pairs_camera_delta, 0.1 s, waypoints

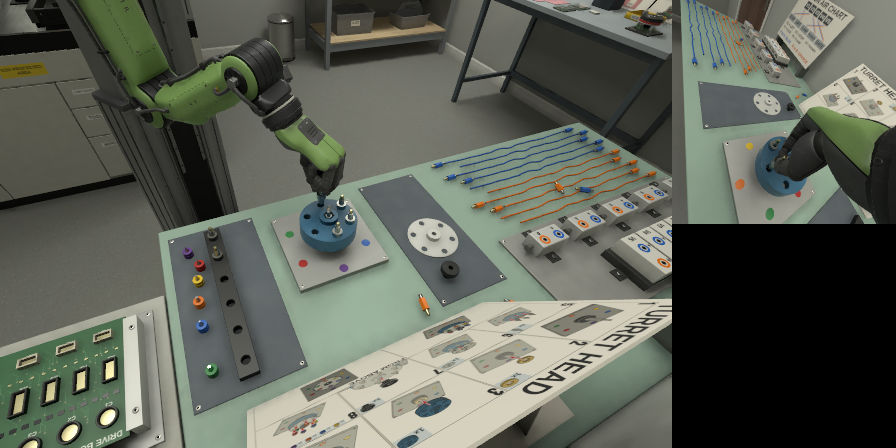R -26 -67 599, -5 67 74, 92 32 -23, 0, tips 15 37 124, 16 57 125, 7 44 67, -10 42 60. Base. Camera 1365, 5 -67 -74

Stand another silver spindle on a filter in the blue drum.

position x=-1 y=+6 z=+10 rotation rx=+0.1 ry=+0.0 rz=+0.0 thumb thumb_x=+1 thumb_y=+5 thumb_z=-2 index index_x=+0 index_y=-5 index_z=-1 middle middle_x=+0 middle_y=+1 middle_z=-1 ring ring_x=+0 ring_y=+0 ring_z=-1 | base forward=+0 left=+0 turn_left=+0.0
